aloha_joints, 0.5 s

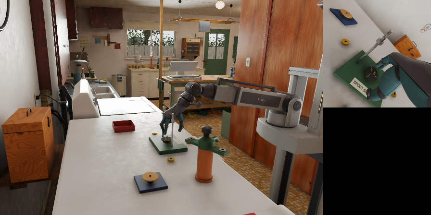R joints -7 98 99 0 -63 -6, 698 92 1018, 0 -8 -100, 98 21 -1, 67, tips 15 7 122, 24 89 123, 7 88 123, -8 31 78, -18 32 71. Torso joints 618. Base. Camera 948 1147 1414, -18 -95 -25, -98 18 2
[-0.120, 1.716, 0.099, -0.006, -1.100, -0.113, 0.72, 0.015, 0.007, 0.122, 0.024, 0.089, 0.123, 0.007, 0.088, 0.123, -0.008, 0.031, 0.078, -0.018, 0.032, 0.071, 0.618, 0.000, 0.000, 0.000]

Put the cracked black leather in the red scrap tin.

[-0.121, 1.719, 0.096, -0.007, -1.101, -0.113, 0.72, 0.015, 0.007, 0.122, 0.024, 0.089, 0.123, 0.007, 0.088, 0.123, -0.009, 0.031, 0.078, -0.018, 0.032, 0.071, 0.618, 0.029, 0.004, 0.000]
